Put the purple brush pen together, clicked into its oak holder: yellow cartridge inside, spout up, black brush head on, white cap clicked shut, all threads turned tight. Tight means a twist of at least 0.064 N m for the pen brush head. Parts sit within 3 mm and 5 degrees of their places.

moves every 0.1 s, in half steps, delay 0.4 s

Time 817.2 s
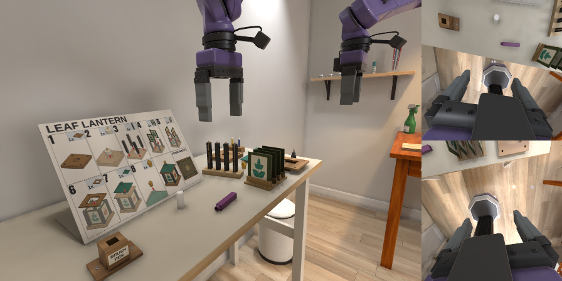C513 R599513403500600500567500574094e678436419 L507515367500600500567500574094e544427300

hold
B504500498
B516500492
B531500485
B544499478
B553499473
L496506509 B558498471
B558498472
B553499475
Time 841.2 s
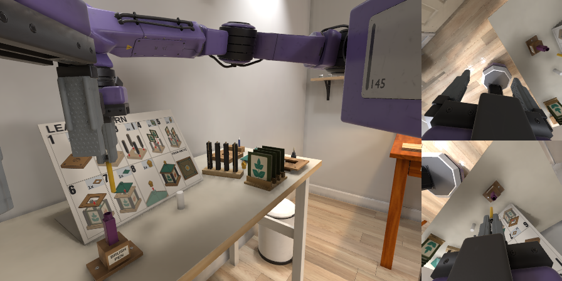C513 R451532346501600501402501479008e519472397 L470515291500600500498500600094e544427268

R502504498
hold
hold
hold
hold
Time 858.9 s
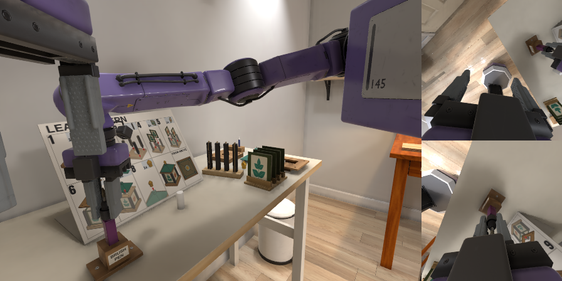C513 R450556343500600500401500513022e521496387 L470515291500600500498500600094e544428268

R500504498498656500500
R500504498500656500500
R500504498500656500500e502500498
R500504498500652500500
R500504500498632500500
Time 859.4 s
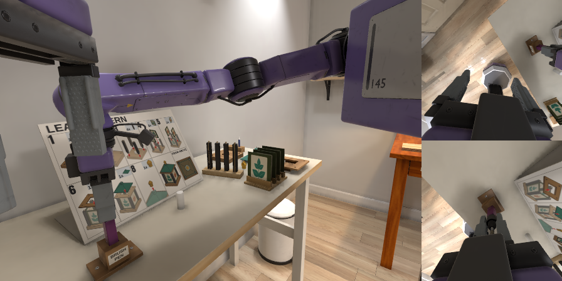C513 R450556343500600500468500595022e521495387 L470515291500600500498500600094e544428268

R500504500498600500500
R500502500498540500500
R500502500498480498510
R500502498500422498500e503506493
R500502498500382500500
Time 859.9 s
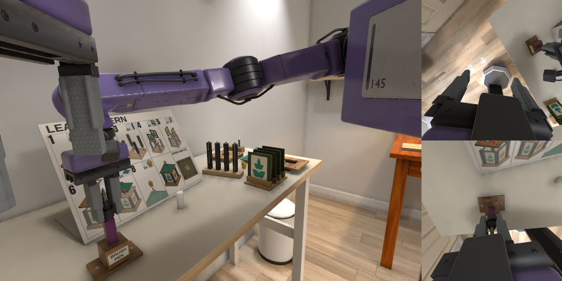C513 R450556343500600501569500572022e521494387 L470515291500600500498500600094e544427268

R500500498500360500500
R500498502500350500500e504506499
R500498502500348500500
R500500502500348500500
R500502500498348500500
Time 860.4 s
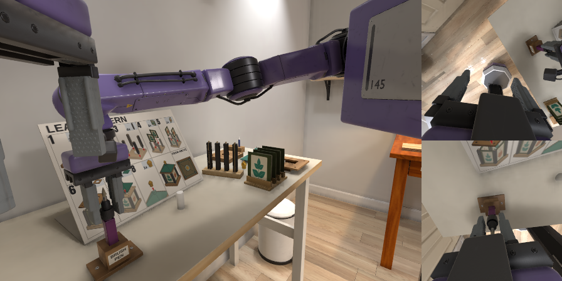C513 R450556343500600500557500582032e521495387 L470515291500600500498500600094e544428268

R500500500498348500500e500506500
R500500500500348500500
R502500500500348500500
R500500500500348500500e503502497
R500500500500348500500
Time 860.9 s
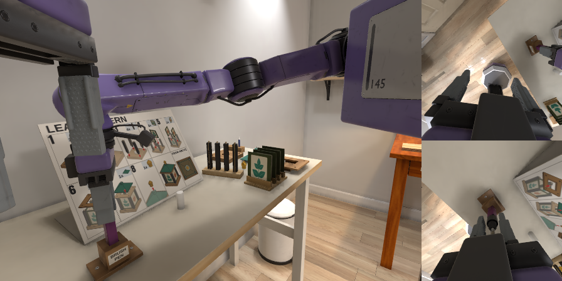C513 R450556343500600500454500589032e521495387 L470515291500600500498500600094e544428268

R500500500500348500500
R500500500500348502500e500506502
R500498500498348500500
R500500500498348500500
R500500500498348500500e502506500
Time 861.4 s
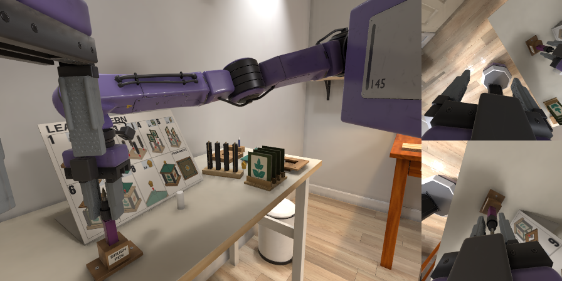C513 R450556343501600500400501500032e521496386 L470515291500600500498500600094e544428268

R500500500500348500500
R500500500500348500500
R500500500500352502500
R500498500498372500500e500504502
R500500500498398500500
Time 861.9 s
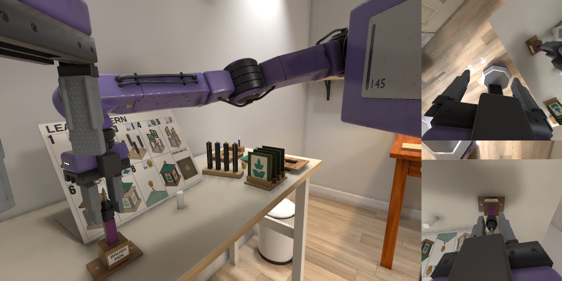C513 R450556343500600500455500411032e521496386 L470515291500600500498500600094e544428268

R500500500500438500500
hold
R500500500500490500500
hold
hold
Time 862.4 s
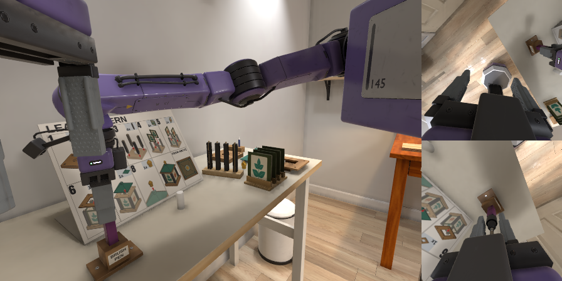C513 R450556343501600500550500413032e521497386 L470515291500600500498500600094e544428268

hold
R500500500500524500484
R500500500500554500500
R500500500500594500500e500502502
R500500500500624500500
